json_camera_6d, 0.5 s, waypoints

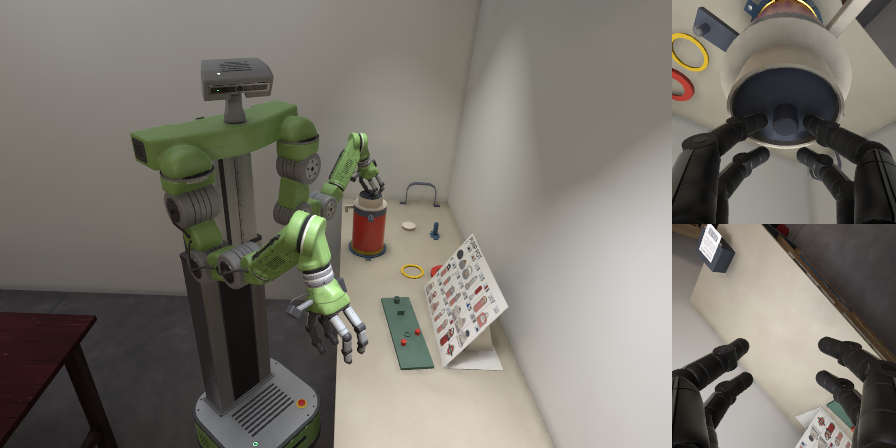R 10 255 888, 27 94 21, -64 2 76, 64, tips 19 -40 146, 18 40 146, -18 40 146, -18 -40 146. L 166 -147 1878, 32 69 65, -56 -41 72, 32, tips 19 25 146, 18 -23 147, -18 -22 147, -18 21 147. Base. Camera 1086, 2 -87 -49
{"right": {"position": [0.010, 0.255, 0.888], "rotation": [-0.715, 0.342, -0.610, -0.644, 0.016, 0.765], "gripper": 0.064, "thumb": [0.019, -0.040, 0.146], "index": [0.018, 0.040, 0.146], "middle": [-0.018, 0.040, 0.146], "ring": [-0.018, -0.040, 0.146]}, "left": {"position": [0.166, -0.147, 1.878], "rotation": [-0.765, 0.593, -0.253, -0.559, -0.414, 0.718], "gripper": 0.032, "thumb": [0.019, 0.025, 0.146], "index": [0.018, -0.023, 0.147], "middle": [-0.018, -0.022, 0.147], "ring": [-0.018, 0.021, 0.147]}, "base": [0.000, 0.000, 0.000]}

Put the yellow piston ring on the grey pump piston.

{"right": {"position": [0.010, 0.255, 0.888], "rotation": [-0.715, 0.343, -0.609, -0.644, 0.016, 0.765], "gripper": 0.064, "thumb": [0.019, -0.040, 0.146], "index": [0.018, 0.040, 0.146], "middle": [-0.018, 0.040, 0.146], "ring": [-0.018, -0.041, 0.146]}, "left": {"position": [0.167, -0.172, 1.864], "rotation": [-0.764, 0.593, -0.253, -0.559, -0.414, 0.718], "gripper": 0.030, "thumb": [0.019, 0.023, 0.146], "index": [0.018, -0.023, 0.147], "middle": [-0.018, -0.023, 0.147], "ring": [-0.018, 0.023, 0.147]}, "base": [0.000, 0.000, 0.000]}
